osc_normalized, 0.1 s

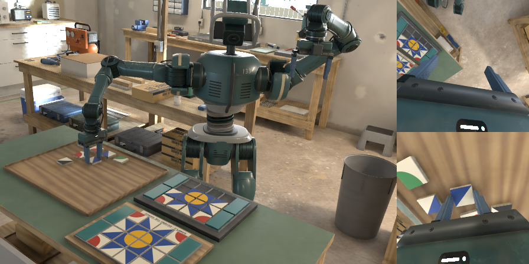R 208 -555 24, 0 0 -100, 75 -67 0, 47. L 349 242 458, 1 0 -100, 0 100 0, 110. Base. Camera 1681 -238 750, -93 7 -37, 5 100 7

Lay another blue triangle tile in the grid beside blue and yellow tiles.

[0.005, 0.010, 0.048, 0.000, 0.000, 0.000, 0.23, 0.000, 0.000, 0.000, 0.000, 0.000, 0.000, -1.00, 0.000, 0.000, 0.000]
